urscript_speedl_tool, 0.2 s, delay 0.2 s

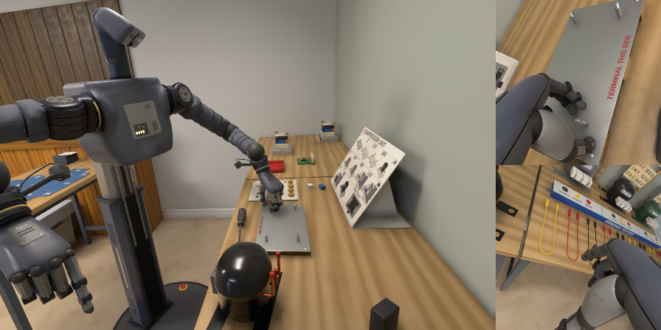R -318 309 340, 0 100 0, 88 0 -48, 72, tips 15 -12 123, 15 105 124, 6 43 74, -10 40 66, -22 39 60. L 40 499 945, -9 100 3, -62 -8 78, 38, tips 15 -20 125, 24 -73 126, 7 -74 125, -9 -40 66, -22 -39 59. Base. Camera 538, -3 32 95, 100 8 0

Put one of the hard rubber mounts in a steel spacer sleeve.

speedl(in_tool([0.000, 0.000, 0.000, 0.00, 0.00, 0.00]), a=5) # right
rq_move(66) # right
set_thumb([0.000, 0.000, 0.000]) # right
set_index([0.000, 0.000, 0.000]) # right
set_middle([0.000, 0.000, 0.000]) # right
set_ring([0.000, 0.000, 0.000]) # right
set_little([0.000, 0.000, 0.000]) # right
speedl(in_tool([-0.012, 0.007, -0.069, 0.00, 0.00, 0.00]), a=5) # left
rq_move(152) # left
set_thumb([0.000, 0.000, 0.000]) # left
set_index([0.000, 0.000, 0.000]) # left
set_middle([0.000, 0.000, 0.000]) # left
set_ring([0.000, 0.000, 0.000]) # left
set_little([0.000, 0.000, 0.000]) # left
set_base([0.000, 0.000, 0.00])
